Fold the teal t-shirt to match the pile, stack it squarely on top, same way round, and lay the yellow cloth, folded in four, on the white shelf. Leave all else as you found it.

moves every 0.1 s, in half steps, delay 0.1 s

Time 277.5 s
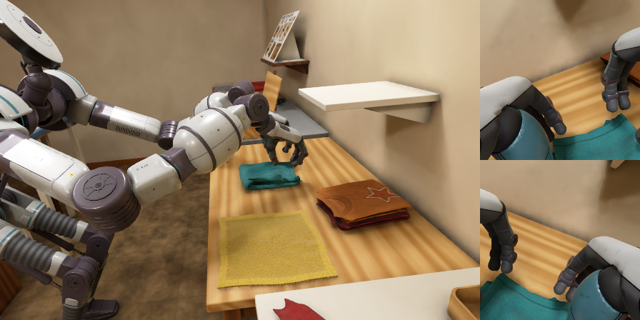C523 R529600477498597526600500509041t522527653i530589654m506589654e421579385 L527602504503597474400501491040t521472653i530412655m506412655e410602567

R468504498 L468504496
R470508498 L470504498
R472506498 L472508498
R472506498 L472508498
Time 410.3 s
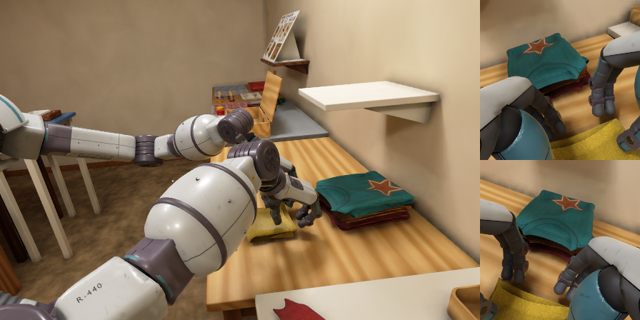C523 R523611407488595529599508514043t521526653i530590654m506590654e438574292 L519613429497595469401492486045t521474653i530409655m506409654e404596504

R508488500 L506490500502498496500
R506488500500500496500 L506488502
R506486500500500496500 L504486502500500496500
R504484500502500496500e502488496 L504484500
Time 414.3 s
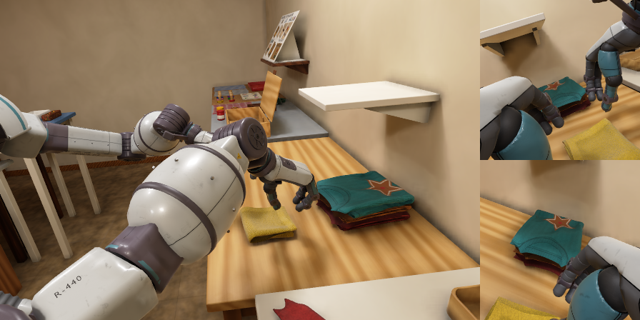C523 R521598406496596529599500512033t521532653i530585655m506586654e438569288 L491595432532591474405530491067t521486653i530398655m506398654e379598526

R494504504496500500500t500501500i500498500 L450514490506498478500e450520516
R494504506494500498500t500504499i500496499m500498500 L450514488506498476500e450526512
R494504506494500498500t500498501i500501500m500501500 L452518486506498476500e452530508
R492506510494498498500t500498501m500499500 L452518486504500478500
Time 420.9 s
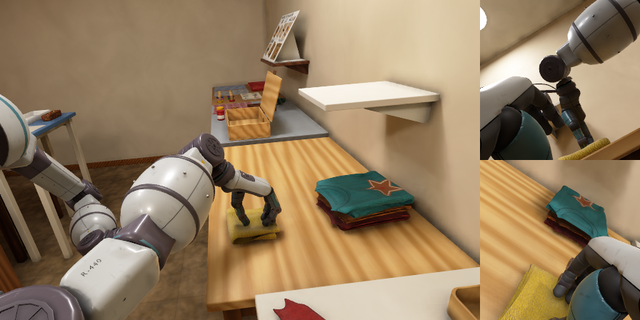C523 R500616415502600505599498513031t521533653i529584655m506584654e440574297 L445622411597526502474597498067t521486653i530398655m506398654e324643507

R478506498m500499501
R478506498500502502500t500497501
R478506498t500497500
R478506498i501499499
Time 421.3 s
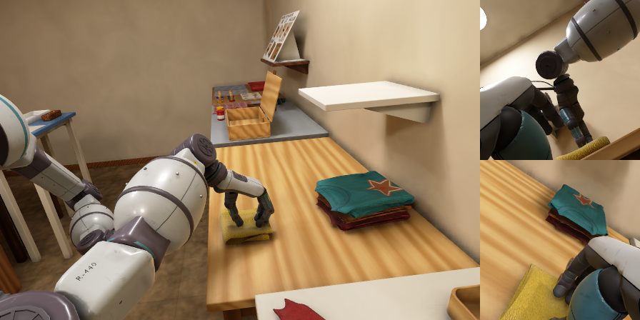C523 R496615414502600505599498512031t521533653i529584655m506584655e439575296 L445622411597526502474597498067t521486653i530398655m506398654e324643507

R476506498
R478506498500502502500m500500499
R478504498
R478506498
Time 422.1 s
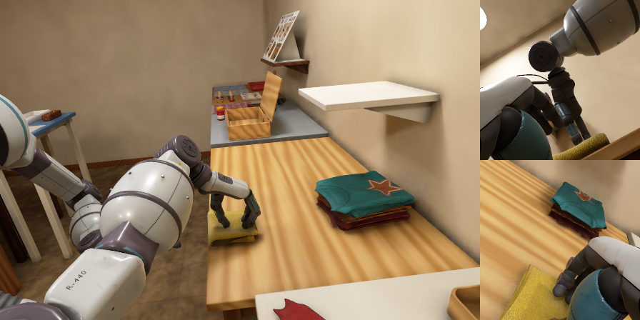C523 R486616413502600506599498510030t521533653i530584654m506583654e438577294 L445622411597526502474597498067t521486653i530398655m506398654e324643507

R480506500
R480504498498502502500t500502500i500498500
R482504498t500499500m500498500
R482506500
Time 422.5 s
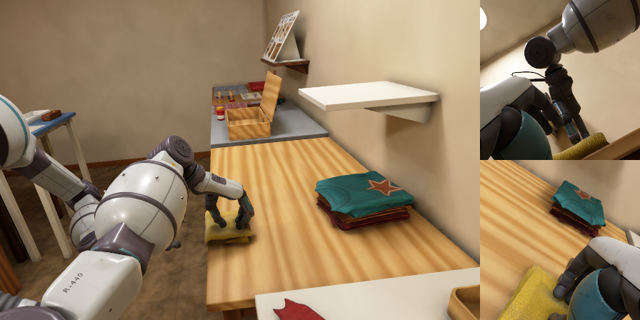C523 R483616413502600505600498510023t522539652i529582654m506582654e438577293 L445622411597526502474597498067t521486653i530398655m506398654e324643507

R484506500t499498501i501500500
R486506498t499498501i500501500m500499500
R486504498t500498501
R486506500
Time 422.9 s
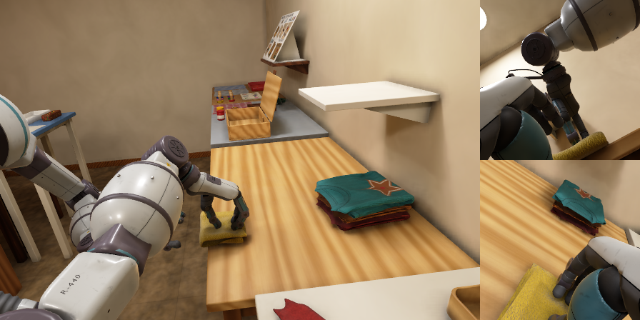C523 R479616413502600505600498509025t522537653i530582654m506582654e438578293 L445622411597526502474597498067t521486653i530398655m506398654e324643507

R490506500t500498500
R494506500500502500500
hold
hold
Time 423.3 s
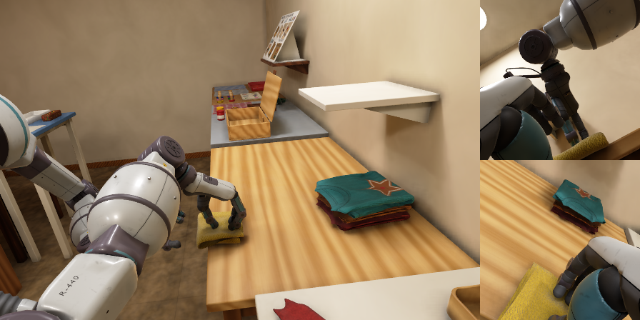C523 R478616413502600505600498509025t522536652i530583654m506582654e437579293 L445622411597526502474597498067t521486653i530398655m506398654e324643507

hold
R498504500
R496504500
R494504498
R492504498
R490504500
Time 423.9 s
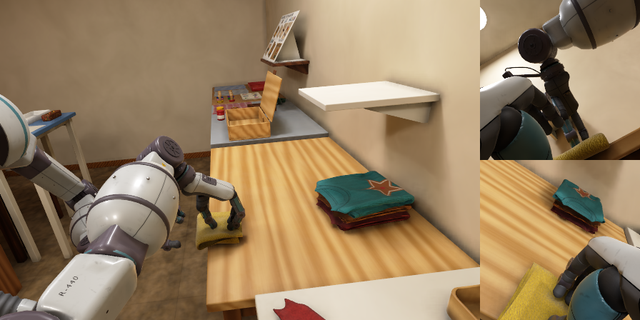C523 R477616413502600505600498508026t522536652i530583654m506582654e437579293 L445622411597526502474597498067t521486653i530398655m506398654e324643507

R492504500
R494504500
R494504500
hold
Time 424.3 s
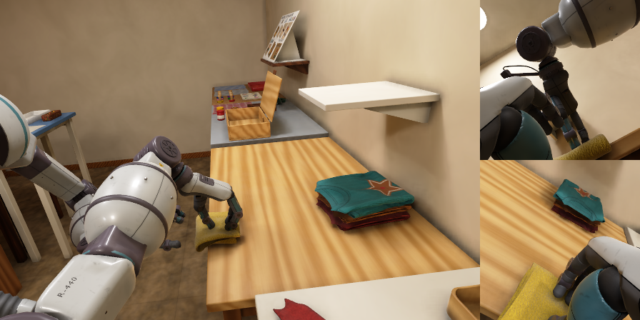C523 R475616413502600505600498508026t522536652i530583654m506582654e437579293 L445622411597526502474597498067t521486653i530398655m506398654e324643507

hold
hold
R500500500
R500496500
R500494500
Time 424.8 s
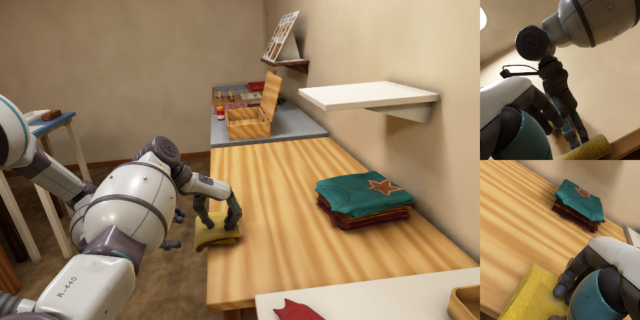C523 R475615413502600505600498508026t522536653i530583654m506582654e437579293 L445622411597526502474597498067t521486653i530398655m506398654e324643507

R500492498
R500488498
R502486500
R502486500
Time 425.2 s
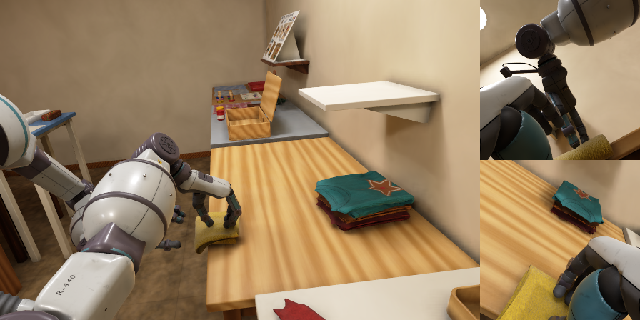C523 R475613412502600505600498508026t522535653i530583654m506581654e437578292 L445622411597526502474597498067t521486653i530398655m506398654e324643507

R502486500t500497500i500501500m500503500
R502484498
R504484498t500497500i500502500m500503500
R504484500t500496500i500503500m500503500
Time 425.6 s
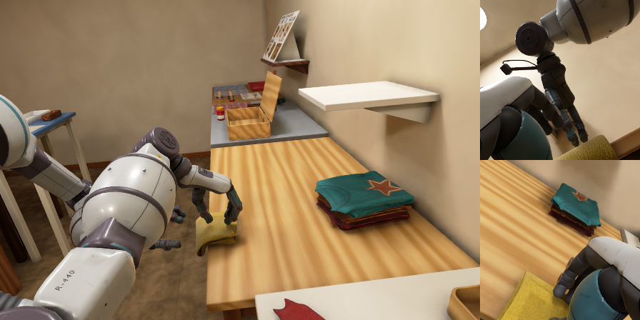C523 R475610412502600505600498508030t521533653i530584654m506584654e438577293 L445622411597526502474597498067t521486653i530398655m506398654e324643507

R504482498e504484498
R504480494t500495500i500504500m500505500
R506480488500500498500t500498500i500502500m500503500 L500500500
R510480482t500495500i500505500m500505500
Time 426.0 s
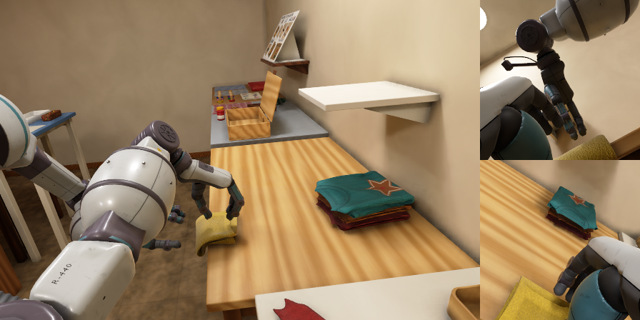C523 R476606411502600505600498509039t521529653i530587654m506588654e438574292 L445622411597526502474597498067t521486653i530398655m506398654e324643507

R512480476502500498500t500498500i500502500m500502500
R512478470502500496500t500495500i500505500m500505500
R512478464t500498500i500502500m500502500 L502500500
R514478460500500496500t500495500i500505500m500505500e488482462 L504500500
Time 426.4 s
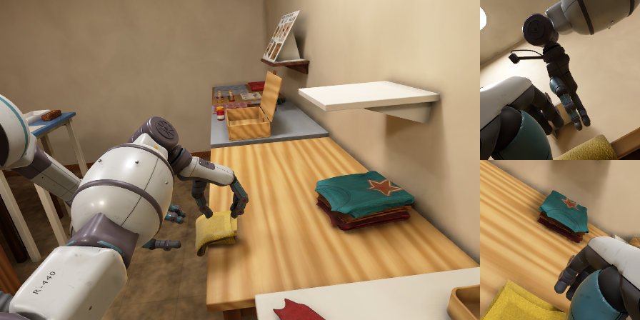C523 R479601406504600506600495509047t521525653i530592654m506592654e437572288 L446622411597526502474597498067t521486653i530398655m506398654e324643507

R516480458t500498500i500502500m500501500 L508500500
R514480458500500498500t500495500i500504500m500504500 L512500502
R512482460500498498500t500498500i500501500m500501500 L514502502
R510482462500500496500t500495500i500504500m500505500 L516500502
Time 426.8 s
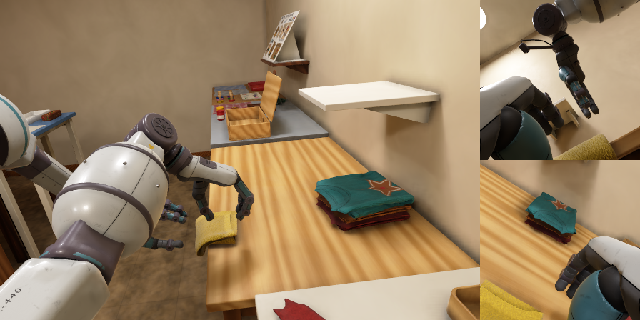C523 R482597397506600506599493509055t521521653i530596654m506596654e434569279 L448622411597526502474597498067t521486653i530398655m506398654e325643506

R508484462500500496500t500498500i500501500m500501500 L516500502
R506486466500500496500t500495500i500504500m500504500 L518500502
R504488466500500496500t501499500i500501500m500501500e484488468 L520500502
R504488468500500496500t501496500i500505500m500504500e484488468 L520500502
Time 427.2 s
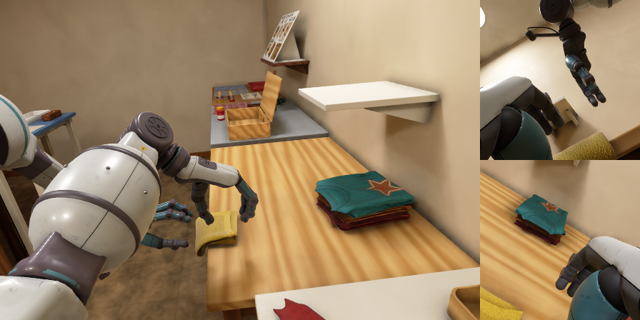C523 R484594389509599506599490509062t521517653i530599654m506599654e431568272 L451622412597526502474597498067t521486653i530398655m506398654e327643506

R506488466500500496500t500499500i500501500m500501500e484492470 L518500502
R504490468500500496500t500496500i500504500m500504500e484494470 L518500502e516498502
R504490468500500494500t500499500i500501500m500501500 L520500502
R504490470t500496500i500504500m500504500 L522500502
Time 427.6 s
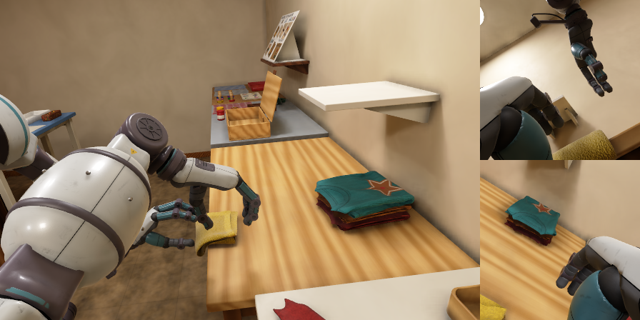C523 R485591382513599506599487509068t521514653i530602654m506602654e427566265 L456622412597526502474597498067t521486653i530398655m506398654e330643505

R504492470500500496500t500499500i500501500m500501500 L520500502
R504492472t500496500i500504500m500504500 L518500502
R502494472500500496500t500499500i500501500m500501500 L518500502
R502494476t500496500i500504500m500504500 L518500502
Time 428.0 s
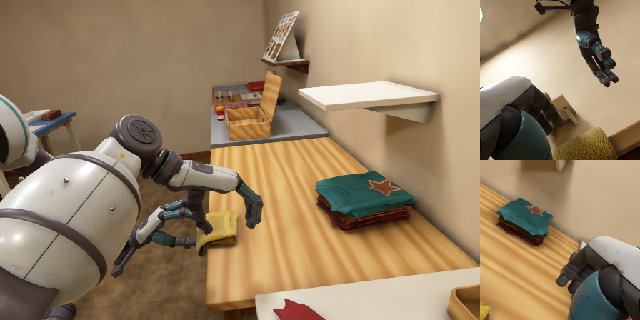C523 R486589376515599506598484509073t521511653i530605654m506605654e423565260 L460622412597526502474597498067t521486653i530398655m506398654e333643504

R502494476500500496500t500499500i500500501m500501500 L518500502
R502494478t500496500i500503500m500503500 L516500502
R502496478502500498500t500499500i499500500m501500500 L514500502
R502496480502500498500t500496501i500504500m500504500e484492478 L512500502
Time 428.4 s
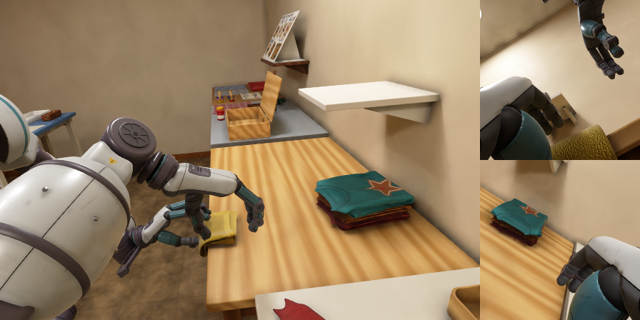C523 R486588371518598507598482509078t521509653i530607655m506608654e420565255 L464622413597526502474597498067t521486653i530398655m506398654e335643504

R502498484500500496500t500494500i500507500m500506500 L510500502
R502498490t500491500i500510500m500510500 Lt501501500
Rt500489500i500510500m500511500 L506500502t501500500
Rt500489500i500509500m500511500
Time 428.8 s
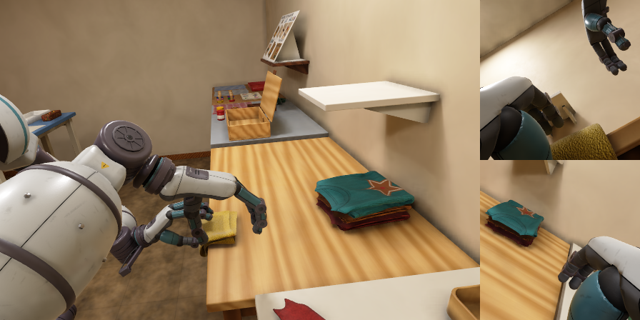C523 R486588368520598507597479509094t521501653i530616655m506615654e417564252 L465622413596526502474596498068t521487653i530398655m506398654e336644503

Ri500506500m500507500
Rm500503500
Rt500502500i500498500m500498500
R500502506500500502500t500504501i500498500m500499500 Lt500498501
R500502510t500509502i500495501m500497500
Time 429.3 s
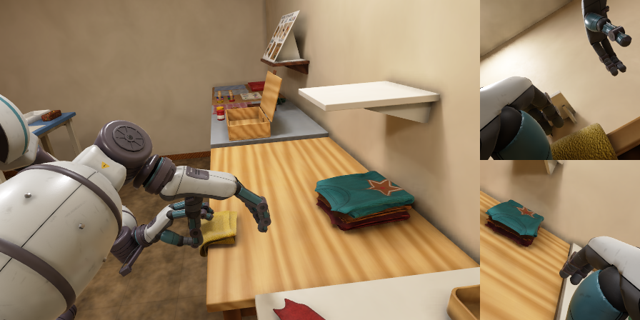C523 R486588368520598507597480509110t521492653i530623655m506624654e417564252 L465622413596526502474596498069t521487653i530398655m506398654e336644503

R500502512502500502500t500502500i500499500
R500502510t500498500i500501500m500499500
R500502510t500504500i500497500m500498500
R500502510502500502500t500499499i500500499m500498500 Lt500497500
